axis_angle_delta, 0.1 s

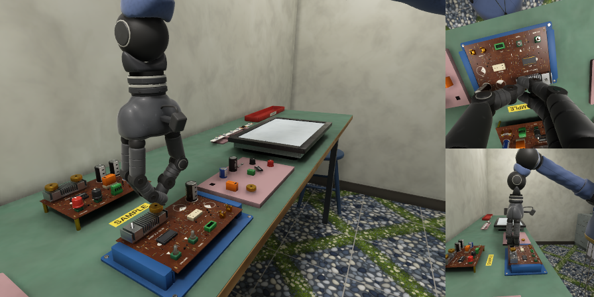R 660 242 91, 1 -1 -100, 7 100 -1, 0, tips 0 -2 173, 15 4 176, -15 5 176. Camera 279 472 311, 65 -69 -31, -73 -69 -1

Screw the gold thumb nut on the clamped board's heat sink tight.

position: 0.4 -0.1 0.0; rotation: 0.00 0.00 1.00 26.0; thumb: 0.0 1.2 -0.7; index: 0.0 -1.1 -0.5; middle: 0.0 -0.9 -0.4
